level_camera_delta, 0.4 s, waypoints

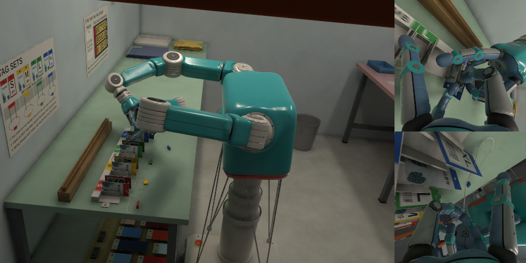R -164 691 1354, 65 66 -38, 70 -71 -4, 0, tips 0 -6 111, 83 0 119, 0 7 110, -76 0 122. L -170 687 1332, -68 61 42, -66 -75 3, 12, tips 0 13 111, 93 0 111, 0 -13 111, -95 0 109. Base. Camera 788, 4 46 89, 100 -8 0

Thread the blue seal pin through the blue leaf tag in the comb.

R500500500t500505496i502500499m500492495r500500500 L511475458493497481512t500506500i503500497m500494500r499500500 B500500499
